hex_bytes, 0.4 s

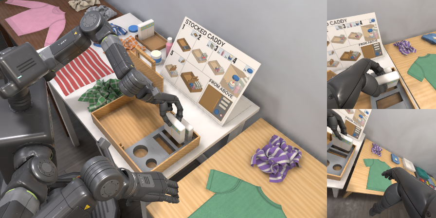R -29 729 322, 0 100 0, 94 0 33, 96, tips 15 -12 123, 21 106 124, 4 106 125, -13 107 122, -28 104 102. L 43 819 651, 27 88 -39, -76 -5 -64, 23, tips 14 -28 124, 24 -66 126, 6 -67 125, -10 -43 56, -22 -42 51. Base. Camera 1805, 1 76 65, 100 -1 0

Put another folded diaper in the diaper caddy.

8008008008008008000008008008008008008008008008008008008008008008007E68068267F58017EAE95800800800800800800800800800800800800800800800800800800
